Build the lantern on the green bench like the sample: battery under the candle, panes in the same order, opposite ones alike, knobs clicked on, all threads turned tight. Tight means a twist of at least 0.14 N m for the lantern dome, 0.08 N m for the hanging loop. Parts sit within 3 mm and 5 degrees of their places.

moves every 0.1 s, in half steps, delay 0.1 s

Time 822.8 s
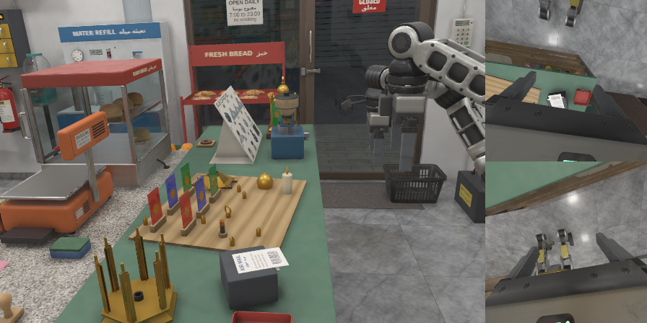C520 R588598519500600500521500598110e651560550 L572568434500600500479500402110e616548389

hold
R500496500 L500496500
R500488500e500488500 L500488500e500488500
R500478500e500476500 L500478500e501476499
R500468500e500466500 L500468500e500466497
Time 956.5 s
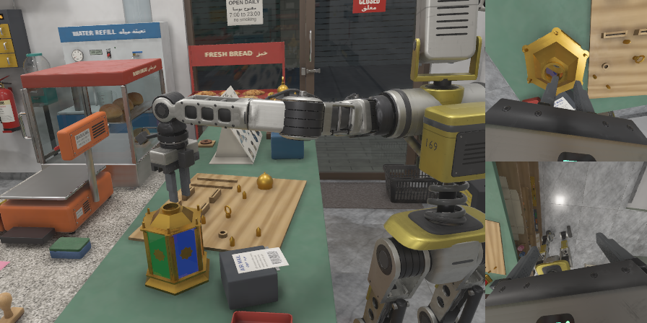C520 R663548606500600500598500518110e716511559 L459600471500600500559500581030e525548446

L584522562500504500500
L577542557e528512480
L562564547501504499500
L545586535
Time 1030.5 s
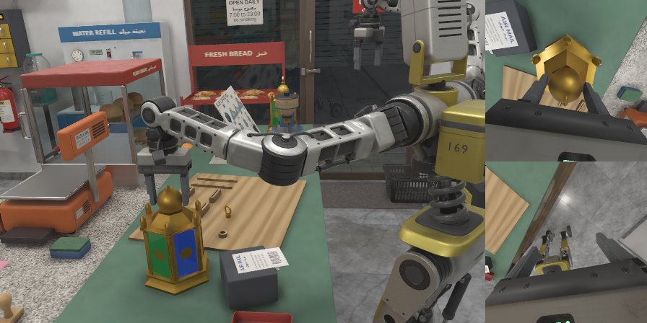C520 R607548610500600500577500564110e675511595 L452601465500600500401500515067e514565434

L500500500
hold
L500500500500508500500
L500500500500546500500
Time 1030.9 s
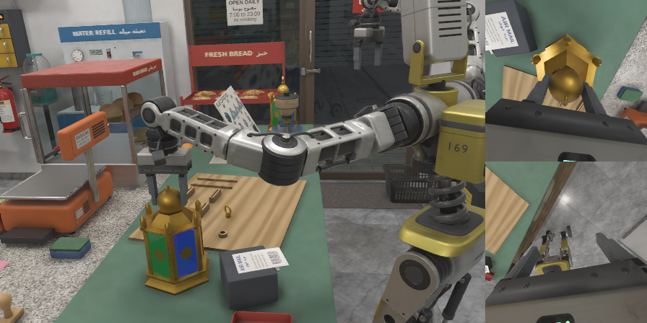C520 R607548610500600500577500564110e675511595 L452601465500600500401500515059e514565434

L500500500500588500500
L500500500500608500500
L501500501500610500500
L503500500500610500500
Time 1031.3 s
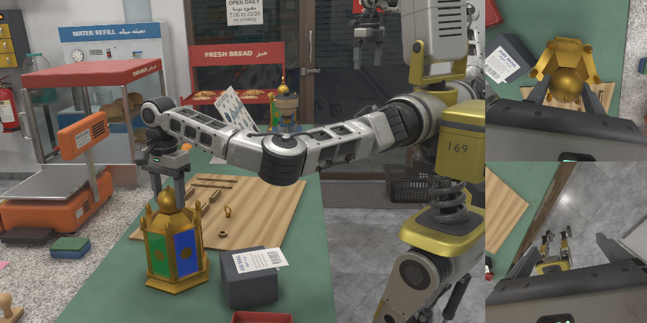C520 R607548610500600500577500564110e675511595 L452601465500600500424500565059e514565434

L503500500500612500500
L501500499500612500500
L501500499500612500500
L501500499500610500500
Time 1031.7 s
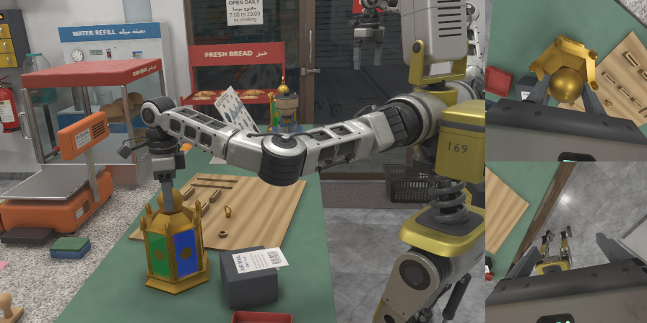C520 R607548610500600500577500564110e675511595 L452601465500600501497499600059e514565434

L501500499499610501500
L501500499499612501500e502494496
L501500499500612500500
L500500497500610500500
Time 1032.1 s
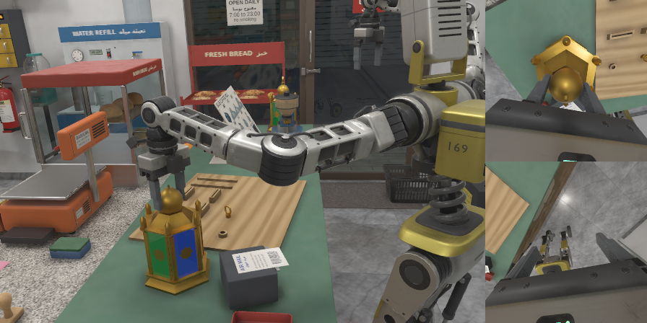C520 R607548610500600500577500564110e675511595 L452601465500600500572500570059e514565434

L500502497500610500500
L500502497500610500500
L500500497500612500500
L500500497500612500500
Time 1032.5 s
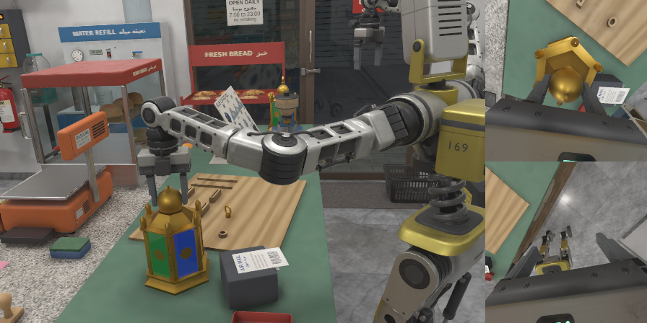C520 R607548610500600500577500564110e675510596 L452601465500600500600500504059e514565434

L500500497500602500500
L500500497500564500500
L500500497500524500500
hold
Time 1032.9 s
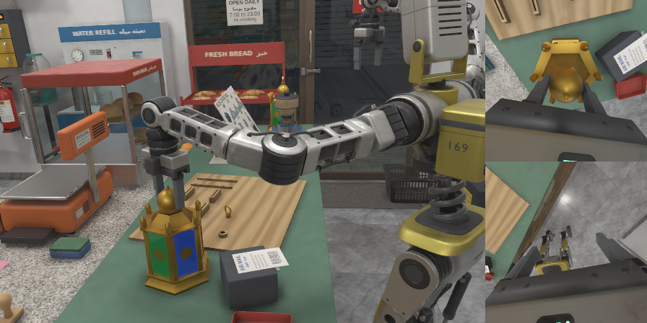C520 R607548610500600500577500564110e675510596 L452601465500600500573500431059e514565434

hold
L499500499500498500510
L499500499500498500508
hold
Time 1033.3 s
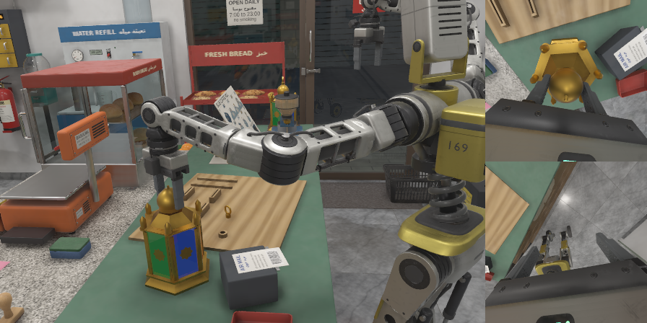C520 R607548610500600500577500564110e675510596 L452601465500600500571500430060e514565434

hold
L500500500500492500500
L500500500500454500500
L500500500500412500500
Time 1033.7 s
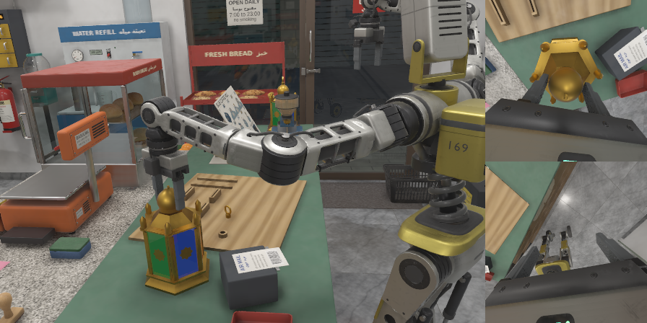C520 R607548610500600500577500564110e675510596 L452601465500600500573500432067e514565434

L500500500500392500500
L500500500500390500500
L500500500500390500500
L500500500500388500500
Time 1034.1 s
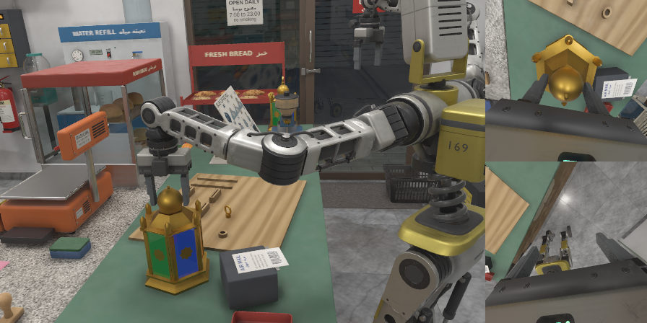C520 R607548610500600500577500564110e675510596 L452601465500600500600500498067e514565434

L500500500500388500500
L500500500500390500500
L500500500500390500500
L500500500500388500500
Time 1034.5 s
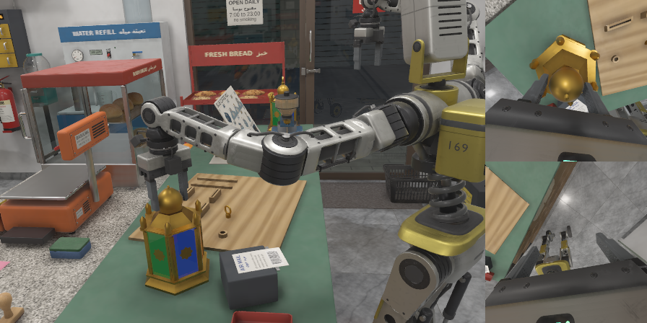C520 R607548610500600500577500564110e675510596 L452601465500600500568500573067e514565434

L500500500500388500500
L500500500500390500500
L500500500500390500500
L500500500500388500500
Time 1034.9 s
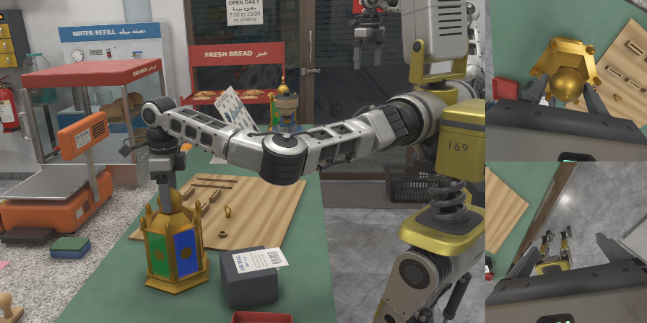C520 R607548610500600500577500564110e675510596 L452601465500600500492500600067e514565433

L500500500500388500500
L500500500500390500500
L500500500501390499500
L500500500501396499500
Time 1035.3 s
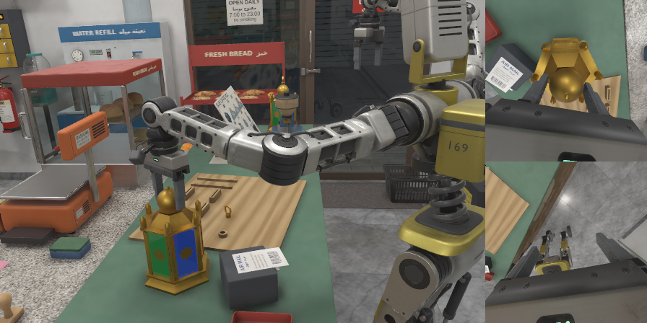C520 R607548610500600500577500564110e675510596 L452601465499600500420499561067e514565433

L500500500499434499500
hold
L500500500500498500500
L500500500500500500479
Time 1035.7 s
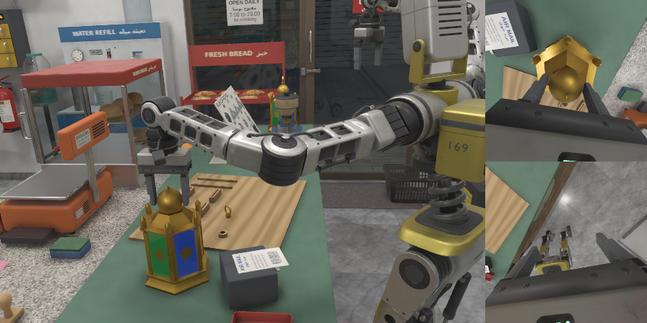C520 R607548610500600500577500564110e675510596 L452601465500600500401500515067e514565434

L500500500500500500500
hold
hold
L500500500500508500500
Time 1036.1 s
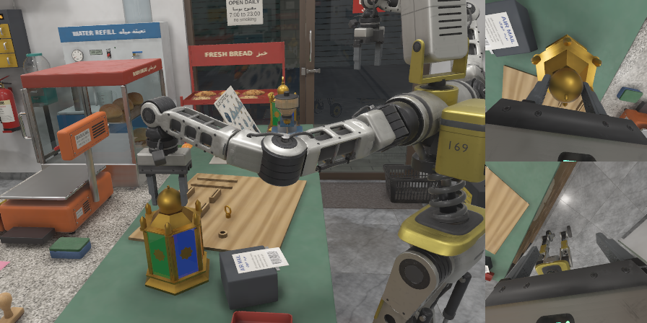C520 R607548610500600500577500564110e675510596 L452601465500600500401500515059e514565434

L500500500500548500500
L500502500500588500500
L500502500500606500500
L500500500500610500500
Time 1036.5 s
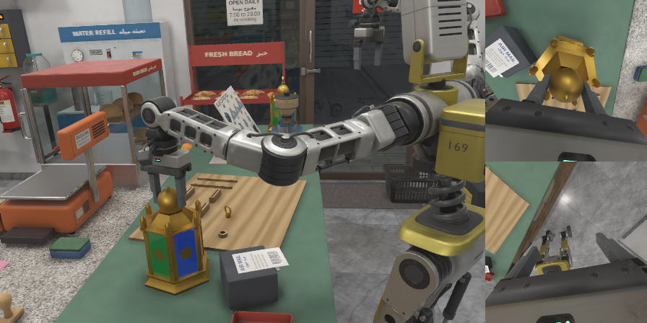C520 R607548610500600500577500564110e675510596 L452601465500600500417500556059e514565434

L501500501500612500500
L503500500500612500500
L501500499500612500500
L501502499500610500500
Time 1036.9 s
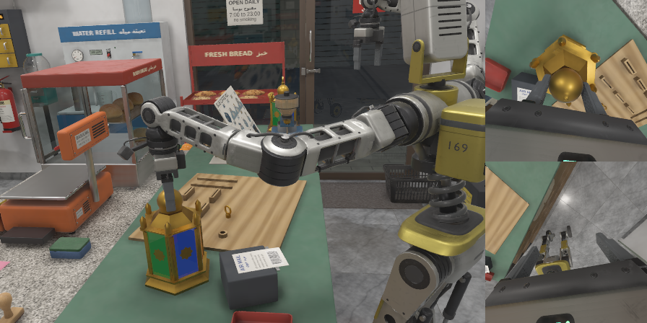C520 R606548610500600500577500564110e675510596 L452601465500600500486500599059e514565434

L501502499500610500500
L501500499500612500500
L501500499500612500500
L503500497500610500500
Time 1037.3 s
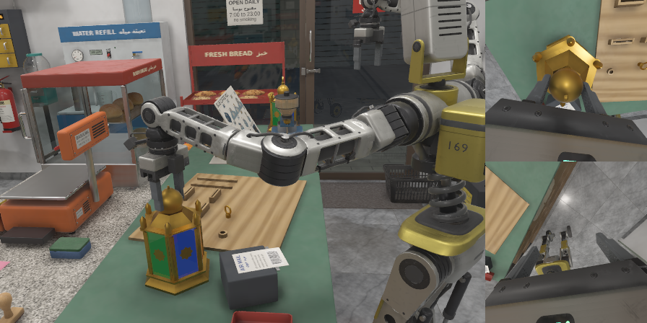C520 R607548610500600500577500564110e675510596 L452601465500600500564500577059e514565434

L502500496500610500500
L500502497499612499500
L500502497499610499500
L500500497500610500500
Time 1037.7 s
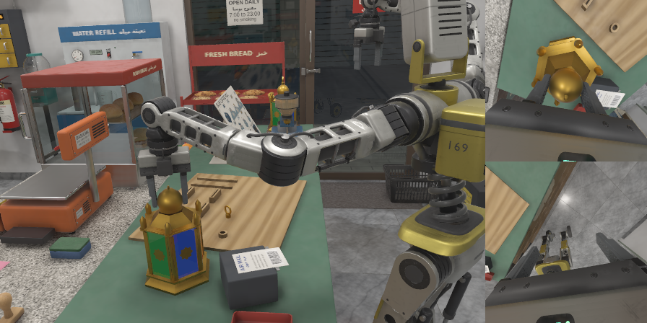C520 R607548610500600500577500564110e675510596 L452601465500600500600500504059e514566434

L500500497500612500500
L500500497500604500500
L500500497500564500500
L499500496500522500500
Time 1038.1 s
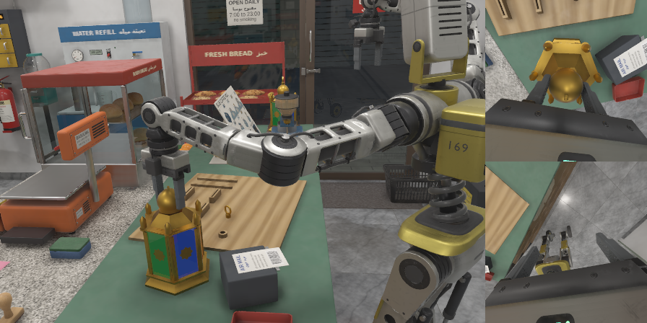C520 R607548610500600500577500564110e675510596 L452601465500600500574500433059e514565434

hold
hold
L499500499499500501510
L499500499499500501508
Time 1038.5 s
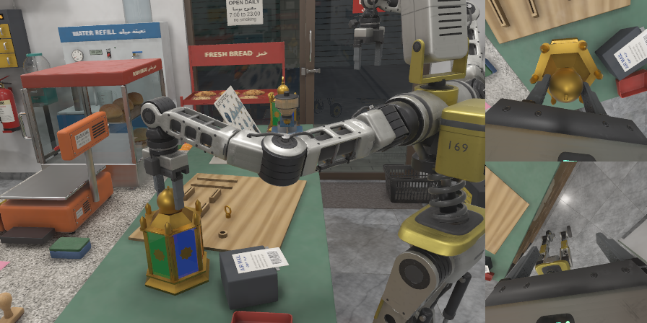C520 R607548610500600500577500564110e675510596 L452601465500600501571500430059e514565434

hold
L500500500500498500500
L500500500500490500500
L500500500500454500500
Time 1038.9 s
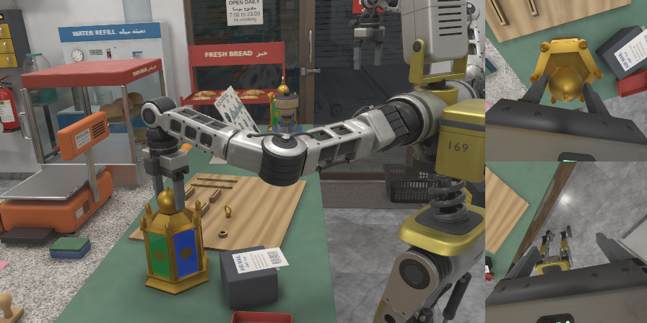C520 R607548610500600500577500564110e675510596 L452601465500600500572500431067e514565434

L500500500500412500500
L500500500500392500500
L500502500500390500500
L500500500500390500500
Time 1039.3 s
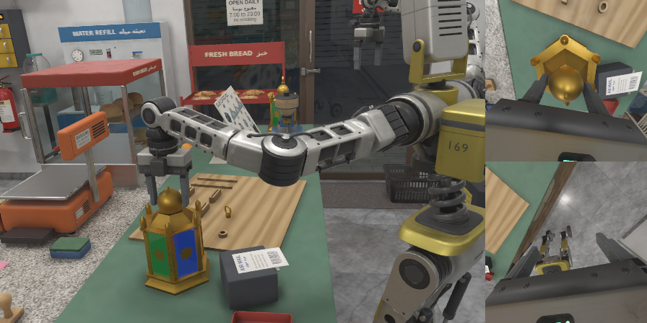C520 R607548610500600500577500564110e675510596 L452601465500600500598500478067e514565434

L500500500500388500500
L500500500500388500500
L500500500500390500500
L500500500500390500500
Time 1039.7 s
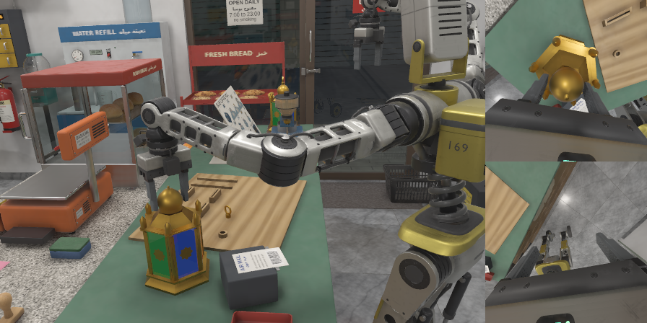C520 R607548610500600500577500564110e675510596 L452602465500600500582500558067e514566434

L500500500500388500500
L500500500500388500500
L500500500500390500500
L501500501500390500500
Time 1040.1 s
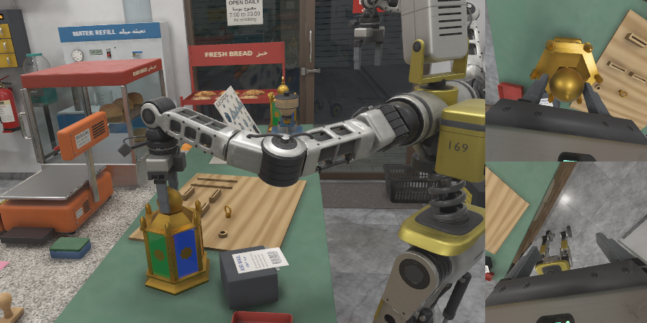C520 R607548610500600500577500564110e675510596 L452602465500600500502500600067e514566434

L500500500500390500500
L500500500500388500500
L500500500500388500500
L500500500500390500500
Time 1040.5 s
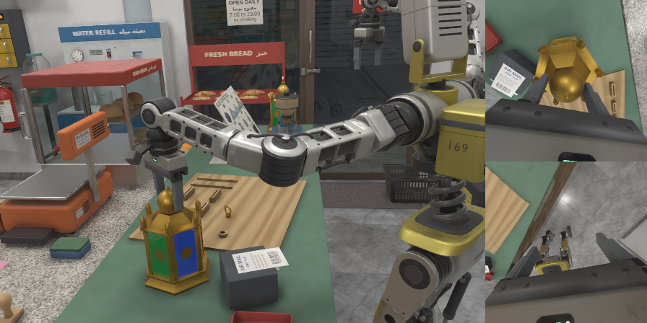C520 R607548610500600500577500564110e675510596 L452602465500600500427500568067e514566434

L500500500500398500500
L500500500500436500500
L500500500500476500500
hold
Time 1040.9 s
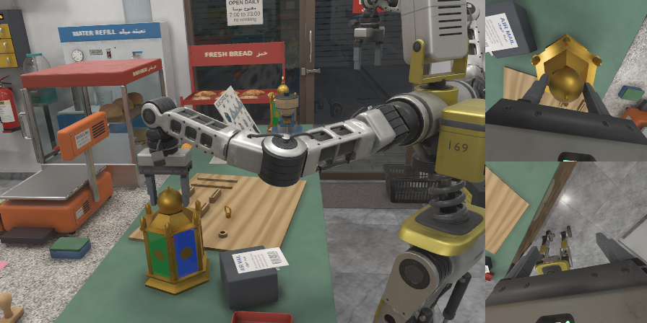C520 R607548610500600500577500564110e675510596 L452602465500600500401500516067e514566434

L500500500500500500479
hold
hold
hold
L500500500500508500500
